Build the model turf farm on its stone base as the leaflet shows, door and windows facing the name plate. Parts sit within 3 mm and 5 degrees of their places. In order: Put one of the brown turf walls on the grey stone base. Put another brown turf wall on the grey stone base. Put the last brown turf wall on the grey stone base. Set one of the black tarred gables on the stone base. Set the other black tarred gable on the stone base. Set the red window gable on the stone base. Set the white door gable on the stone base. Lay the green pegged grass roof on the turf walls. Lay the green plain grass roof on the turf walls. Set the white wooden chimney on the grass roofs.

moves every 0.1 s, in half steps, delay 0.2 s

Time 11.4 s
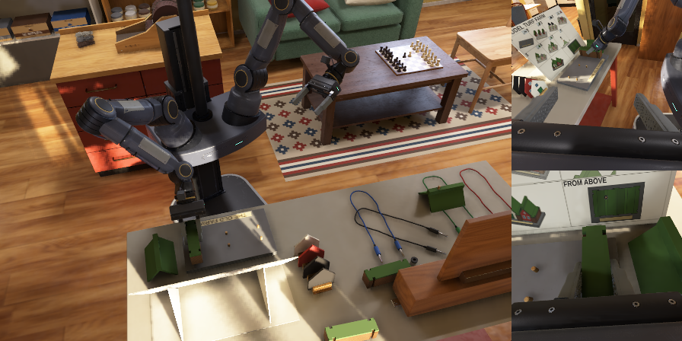C544 R442773447517564425403500477036e375682501 L536713545431541441444521580110e524650623

hold
hold
R498498501
hold
hold
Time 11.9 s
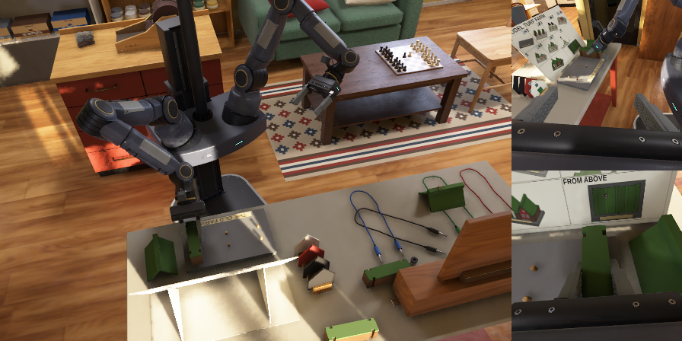C544 R442773448517564425403500477036e375682500 L536713545431541441444521580110e524650623

hold
R498500501500500500520
hold
hold
hold
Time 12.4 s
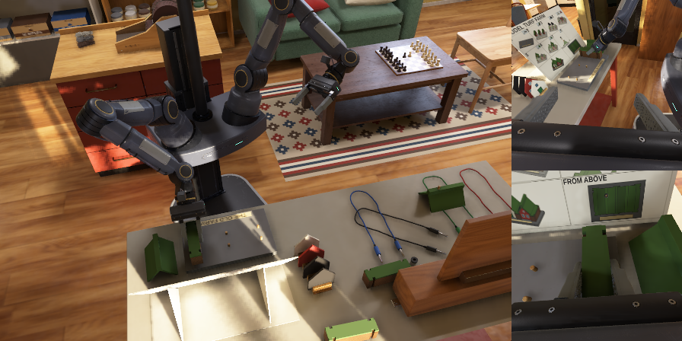C544 R442773447517564425403500477036e375682500 L536713545431541441444521580110e524650623

hold
hold
R500492503500502500500 L505496506500498500500
R496478508500504500500 L521494519502494499500
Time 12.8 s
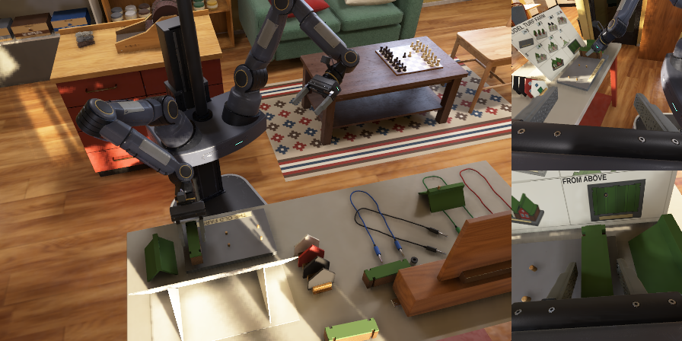C544 R441774447517564425403500477056e375682500 L536713545431541441444521580110e524650623

R490462513500508500500 L540494534503486497500
R484450513500516500500 L555500546506478498500
R479442506500524500500 L567506551506472498500
R477440503500530500500 L575510555507468497500
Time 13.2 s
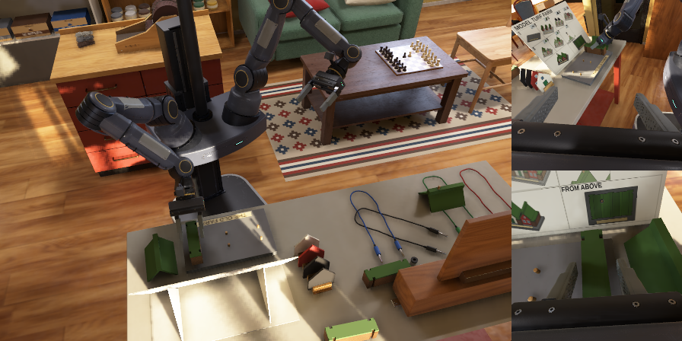C544 R440768449513564424402500482056e375678503 L542712550436543436438520576110e523650625

R476442502500532500500 L579512560509466498460
R473446498500532500500 L578514563510466500460
R472450497500532500500 L574516561510466500460
R475452497500534500500 L572518561509466498500
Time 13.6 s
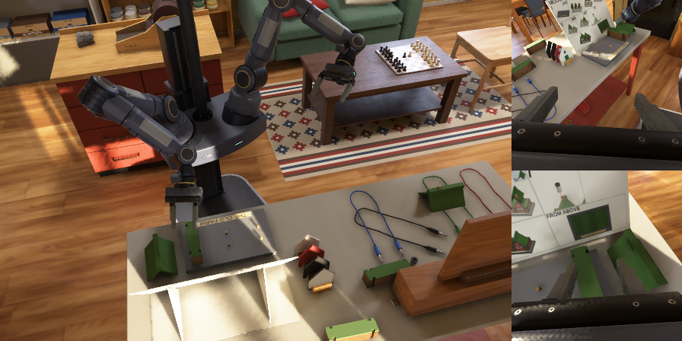C544 R435755449496564423400500505056e378669510 L559715562454548425421517559110e521649629

R475454497500534500500 L568516563510466500466
R473454496500534500500 L567518567511464501500
R475456497500532500500 L561518569510464500500
R479460499500530500500 L556516570510464500500
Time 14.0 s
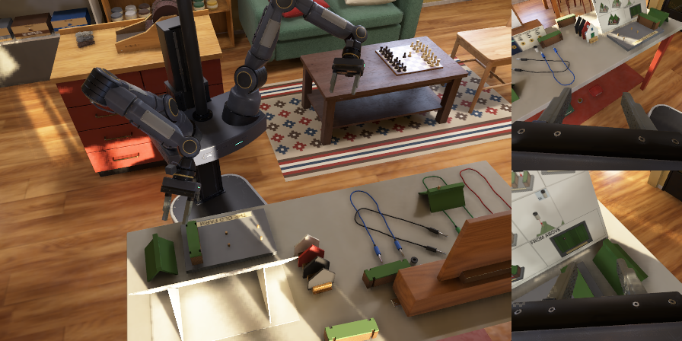C544 R429745448477564427405500530056e381664514 L575719576474554420408513538070e522650630

R480466498500526500500e506502495 L551516570510464502500
R482472497500522500500 L549518574510464502500
R486482498500516500500 L543518576510464502500
R493490501498508501500 L539516577509466505500
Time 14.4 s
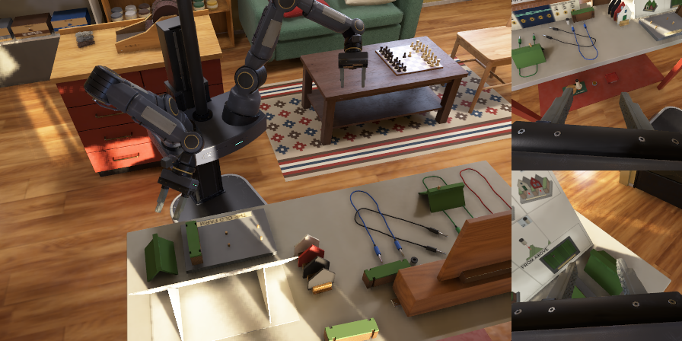C544 R425737448462564433413500549056e383663514 L588723591496560420401509512066e522650631

L536516576509466505500
R498500501500500500500 L533516576509464505500
L528516580508464507500
L527516581507466505500
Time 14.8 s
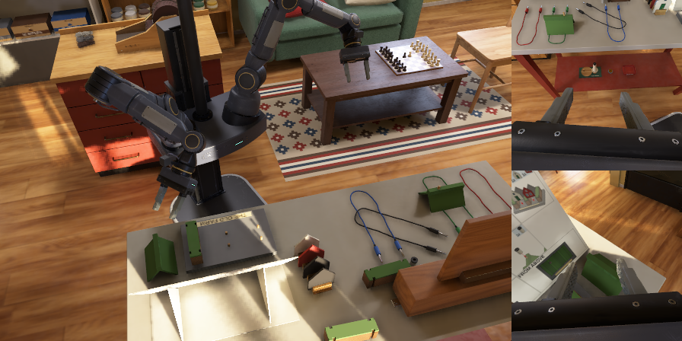C544 R424735448458564435416500554056e384663514 L597727608514566426401506486066e523651632

L525516580507466505500
L522516575506468508500
L518514570505472506500
L514510556504476505500
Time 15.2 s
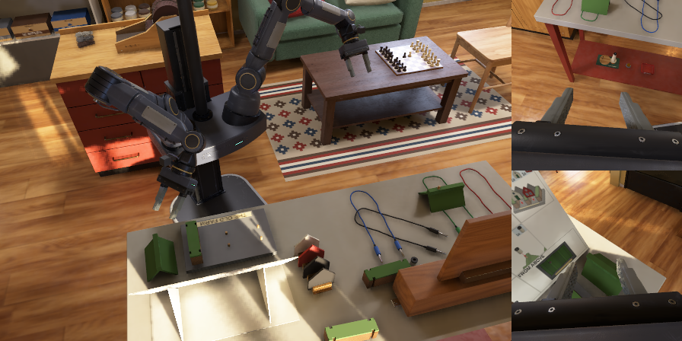C544 R424735448459564435416500554056e384663514 L603731626529570435408502461066e525651632

L510506541504482505500
R497498500 L505502522
hold
hold
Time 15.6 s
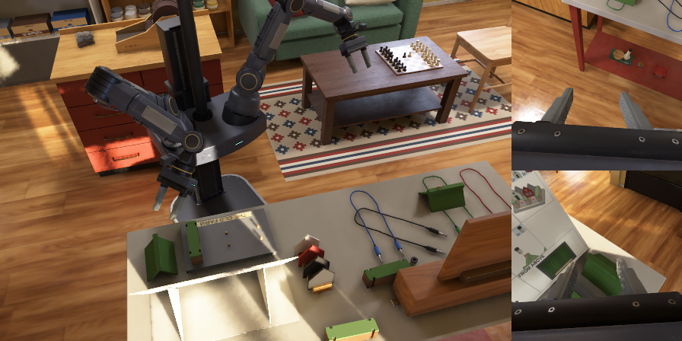C544 R424735448459564435416500554056e384663514 L606733637536573442415500447066e527653632

hold
hold
hold
R497500503 L496498501
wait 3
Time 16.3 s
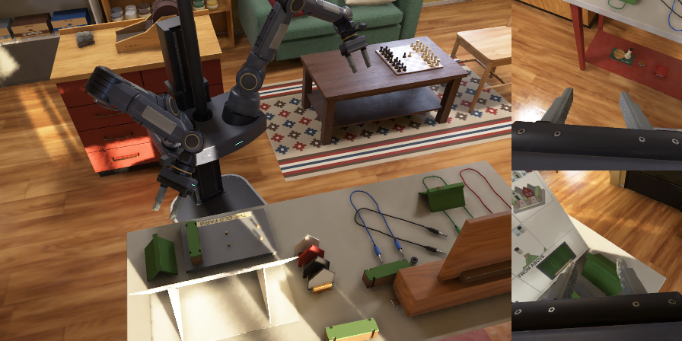C544 R424735448459564435416500554056e384663514 L606733637536573442415500447066e528653632

B500500499
B500502496
B499505490
B498509484
B498512479
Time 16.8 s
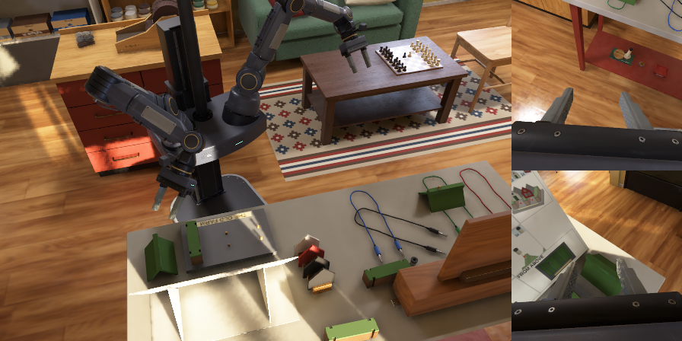C544 R423735448458564436416500554056e383663514 L606733636536573442415500447066e528653632

B498514473
B498517467
B498520462
R498498501 B497522456
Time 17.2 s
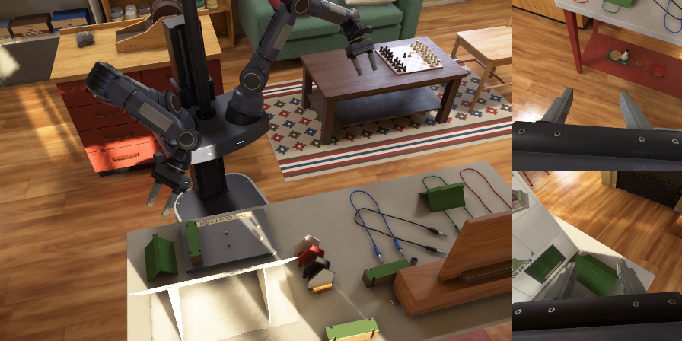C544 R417735452454564438420500560056e381663522 L612733629532573440412500453066e533653629

B496525452
B496528446
B497530442
B497532438
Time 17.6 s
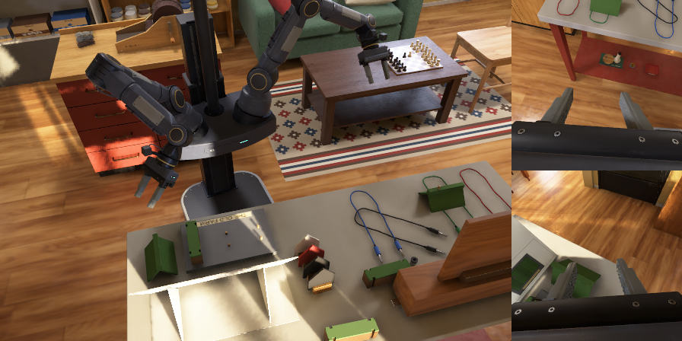C544 R404735462447564445428500570056e378663536 L620733611524573436406500465066e543653623

B496534434
B496537429
B496538429
B496539426
